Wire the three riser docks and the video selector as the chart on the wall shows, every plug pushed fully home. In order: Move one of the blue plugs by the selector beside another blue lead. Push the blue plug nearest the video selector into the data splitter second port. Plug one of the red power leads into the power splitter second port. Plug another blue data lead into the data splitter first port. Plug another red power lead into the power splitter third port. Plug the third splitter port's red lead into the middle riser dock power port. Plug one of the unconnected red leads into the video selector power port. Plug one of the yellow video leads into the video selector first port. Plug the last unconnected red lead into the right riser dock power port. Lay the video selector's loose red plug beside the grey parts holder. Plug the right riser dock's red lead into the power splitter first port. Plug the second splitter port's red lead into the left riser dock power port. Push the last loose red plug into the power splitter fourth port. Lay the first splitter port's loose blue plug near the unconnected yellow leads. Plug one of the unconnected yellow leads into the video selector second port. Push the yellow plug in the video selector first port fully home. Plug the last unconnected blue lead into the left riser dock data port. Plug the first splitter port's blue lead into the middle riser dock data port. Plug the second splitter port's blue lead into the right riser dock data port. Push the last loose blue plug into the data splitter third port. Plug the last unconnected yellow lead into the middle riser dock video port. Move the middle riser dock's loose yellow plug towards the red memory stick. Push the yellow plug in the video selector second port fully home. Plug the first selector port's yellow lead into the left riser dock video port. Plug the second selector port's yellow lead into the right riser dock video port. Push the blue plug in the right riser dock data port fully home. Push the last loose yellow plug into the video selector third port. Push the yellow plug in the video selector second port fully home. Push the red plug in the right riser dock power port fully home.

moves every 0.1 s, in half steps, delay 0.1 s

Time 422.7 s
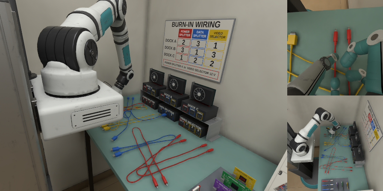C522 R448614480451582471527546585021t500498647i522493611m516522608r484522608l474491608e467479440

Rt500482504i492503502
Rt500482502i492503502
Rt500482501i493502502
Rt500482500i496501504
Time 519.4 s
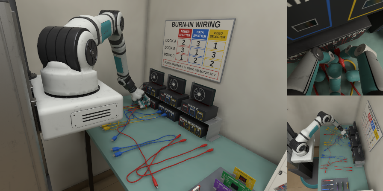C522 R512624518561577515453552429018t500498638i520502641m516522608r512483593l475492608e465494446

hold
R502494504502500498500
R504494506504500494500
R504496506504498494500
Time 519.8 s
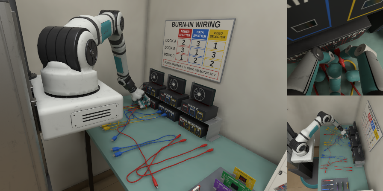C522 R512623518562577515453553429017t500498638i520503641m516522608r512483593l475492608e464495446

R504496506504498494500
R506494506506500494500
R506494506506500496500
R506496506506498496500
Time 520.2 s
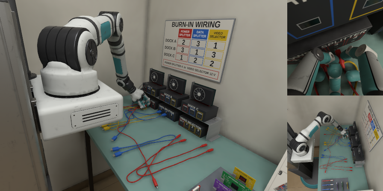C522 R513623519566574517455556431016t500500637i520504641m516522608r512483593l475492608e463496446

R506496506504498494500
R504496502
R500496498
R500496496
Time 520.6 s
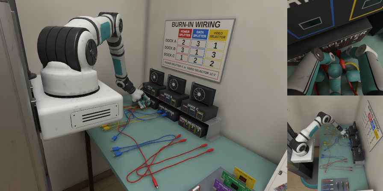C522 R513623519567572519457558431016t500500636i520504641m516522608r512483593l475492608e463496447

hold
hold
hold
Rt500477514i507498499
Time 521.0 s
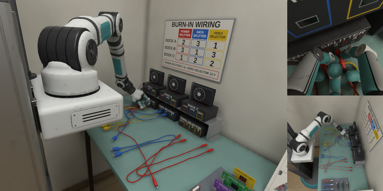C522 R513623518567571519457559431017t500499637i520503641m516522608r512483593l475492608e463496447

Rt500478510i507497499
R502496502502500500500i507496499
Rt500486501i507497499
Rt500486501i508497499
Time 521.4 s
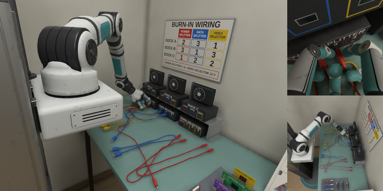C522 R512623518567571519457559432026t500486643i527499640m516522608r512483593l475492608e463496447

Rt500486501i510497500
Rt500486501i508498501
R504494504t500481504
Rt500474508
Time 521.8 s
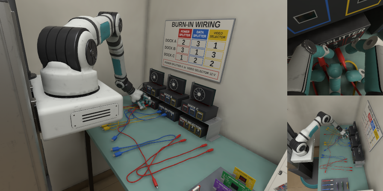C522 R512624518568571519457559432029t500481639i537496640m516522608r512483593l475492608e463496447

Rt500465511
Rt500464510i501500500
Rt500463509
R511488511t500463507
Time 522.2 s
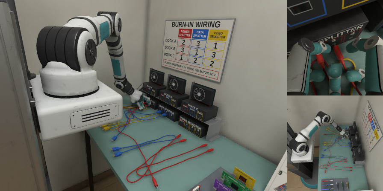C522 R511624517568571520458559432035t500472645i538496640m516522608r512483593l475492608e462496447

R504476506500502506500t500462506
R498462498505506512500t500463505
R495454488512512525500t500465504
R496454478517516537500t500468503
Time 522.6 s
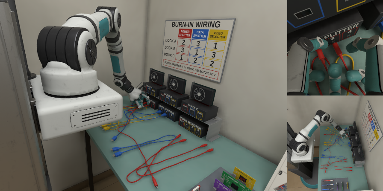C522 R508619515562576520450558436044t500459650i538496640m516522608r512483593l475492608e463487444

R500456476517514539500t500470501
R500464478517512537500t500472500
R499472484514510529500t500477498i499499501
R501478488512508519500t500477497
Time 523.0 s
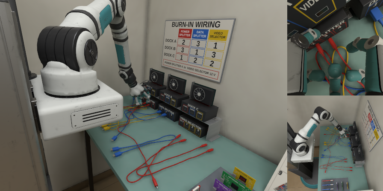C522 R506613510543586526431550447057t500439652i538496640m516522608r512483593l474492608e468474437

R503486492t500474495
R506490498502502504500t500472494
Rt500471493
Rt500470492
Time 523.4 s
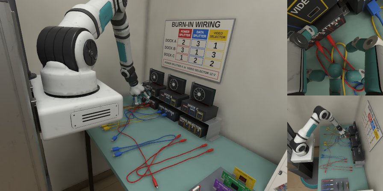C522 R505612509539588527428548449061t500432652i537495641m516522608r512483593l474492608e469472436

Rt500493501i493499489r494509507
Rt500542503i486497467r481527515
Rt500576490i491497470r474536514
Rt500566488r479529510
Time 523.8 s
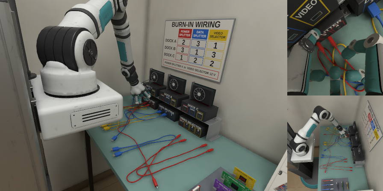C522 R507611510540588528428548450026t500471656i524493614m516522608r497505605l474492608e469472436

Rt500527492r489515505
Rt500504498r496505500
Rr498503499
hold
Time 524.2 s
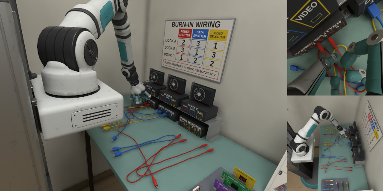C522 R506611510540588528428548450019t500500647i526492609m516522608r485520608l474492608e469472436

hold
Rt500505495i493502502l507502502
Rt500516485
Rt500517484i493502502l507502502
Rt500515482i493502502l507502502
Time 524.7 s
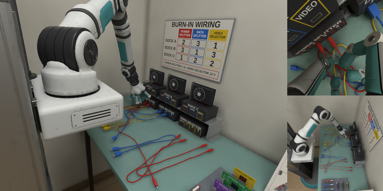C522 R506611510540588528428548450028t500512637i520494611m516522608r485522608l480493610e469472436

Rt500510484i493502502l507502502
Rt500507484i493502501l507502501
Rt500505484i493502501l507502501
Rt500503484i493502501l507502501
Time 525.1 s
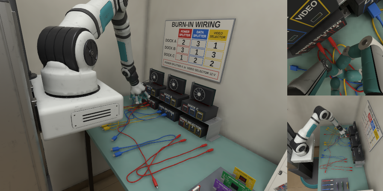C522 R506611510540588528428548450037t500525616i514496614m516522608r485522608l486496613e469472436

Rt500502486i493502501l507502501
Rt500501492i493502500l507502501
Ri493502500l507502500
Ri493502500l507502500
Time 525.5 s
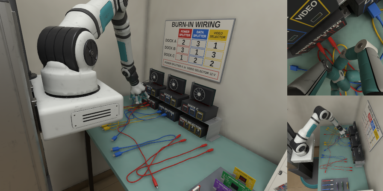C522 R506611510540588528428548450039t500528600i508498618m516522608r484522608l492498617e469472436

Ri493502500l507502500
Ri493501501l507501501
Ri494500501l506501501
Ri495500502l505500502
Ri497499503l504500502
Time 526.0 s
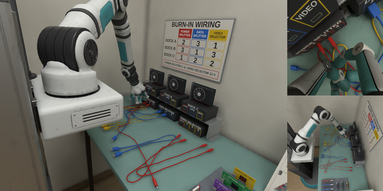C522 R506611510540588528428548450039t500528600i506499627m516522608r484522608l494499627e469472436

Ri498499503l502500503
Ri499499503l501500503
Ri499499504l500500504
Ri500499504l500499504
Ri501499504l499499504
Ri502499504l498499504
Ri503499504l498499504
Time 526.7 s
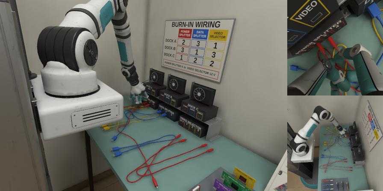C522 R506611510540588528428548450039t500528600i508497636m516522608r484522608l492497636e469472436

Ri503499504l497499504
Ri500500503l503501502
Ri503499504l497499504
Ri504498504l496499505
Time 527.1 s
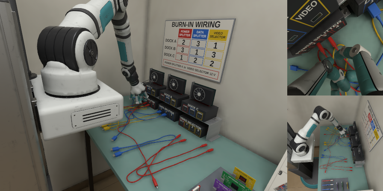C522 R506611510540588528428548450039t500528600i511497641m516522608r484522608l491497640e469472436

Ri505498505l493498505
Ri505498504l494498505
hold
hold
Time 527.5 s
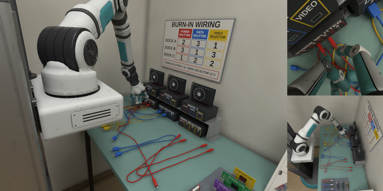C522 R506611510540588528428548450039t500528600i517494646m516522608r484522608l483495646e469472436

hold
hold
hold
R506512500
R510528503
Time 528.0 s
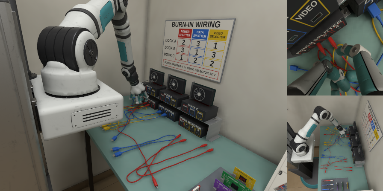C522 R506611510540587528428548450039t500528600i517494646m516522608r484522608l483494647e469473436

R512534505
R512530503
R508526501
R504522500
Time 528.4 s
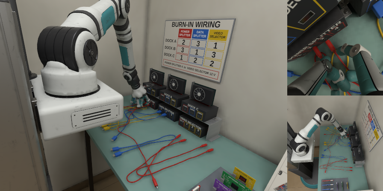C522 R509619511540588527428548450039t500528600i517494646m516522608r484522608l483494647e471479439

R502516500
R502510498
R500504498
hold
